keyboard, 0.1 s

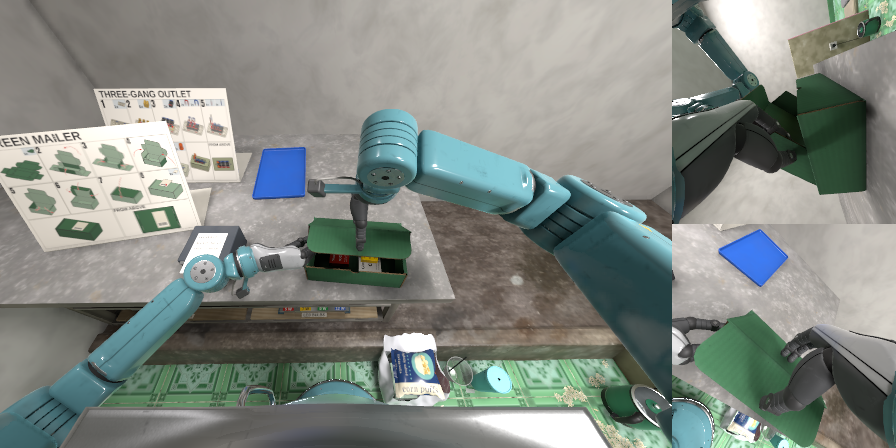R 48 362 282, -2 97 -26, 6 26 96, 70, tips 15 5 124, 21 89 125, 4 89 125. L -59 439 313, 48 35 81, -87 34 37, 6, tips 14 -37 123, 22 -52 125, 5 -64 123. Base. Head 0 50. Camera 1390, 0 77 64, 100 0 0

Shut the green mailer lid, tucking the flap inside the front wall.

L> z4 thumb 0 2 0 index 0 -1 0 middle 0 -2 0
